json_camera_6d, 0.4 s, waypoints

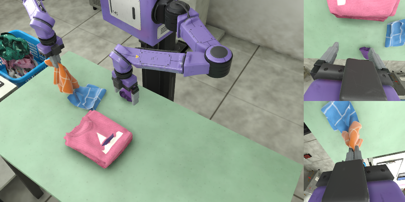R -419 -164 1239, 0 65 76, -63 59 -51, 6. L -106 -25 1168, 1 65 76, -73 -51 44, 94. Base. Camera 1835, 0 -65 -76
{"right": {"position": [-0.419, -0.164, 1.239], "rotation": [0.780, 0.473, -0.410, -0.626, 0.594, -0.505], "gripper": 0.006}, "left": {"position": [-0.106, -0.025, 1.168], "rotation": [-0.679, 0.563, -0.472, -0.734, -0.514, 0.443], "gripper": 0.094}, "base": [0.000, 0.000, 0.000]}

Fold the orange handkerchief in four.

{"right": {"position": [-0.426, -0.163, 1.241], "rotation": [0.906, 0.318, -0.279, -0.423, 0.690, -0.587], "gripper": 0.001}, "left": {"position": [-0.106, -0.025, 1.168], "rotation": [-0.679, 0.563, -0.472, -0.734, -0.514, 0.443], "gripper": 0.094}, "base": [0.000, 0.000, 0.000]}
